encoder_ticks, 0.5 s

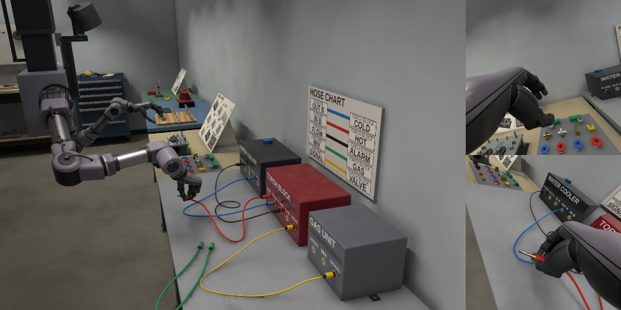R joints -1 62 100 84 -61 -22, 462 -467 100, -6 15 -99, 88 48 2, 9, tips 15 35 124, 22 60 126, 5 59 125, -12 42 56, -28 39 51. L joints -5 22 140 18 -55 30, 492 260 260, 58 -35 -73, -81 -12 -58, 41, tips 15 -19 124, 23 -75 125, 5 -74 125, -13 -75 122, -34 -75 109. Torso joints 504. Base. Camera 165 -1809 726, 33 89 -32, 93 -35 -3
2040,2748,3190,3001,1352,1801,9,15,35,124,22,60,126,5,59,125,-12,42,56,-28,39,51,1992,2295,3641,2250,1420,2389,41,15,-19,124,23,-75,125,5,-74,125,-13,-75,122,-34,-75,109,504,0,0,2048

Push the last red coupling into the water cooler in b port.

2045,2743,3187,2998,1348,1800,0,17,51,119,21,49,123,5,52,122,-11,42,57,-27,39,51,1994,2297,3639,2251,1420,2389,41,15,-19,124,23,-74,126,5,-75,126,-14,-75,122,-34,-75,109,504,41,18,2075
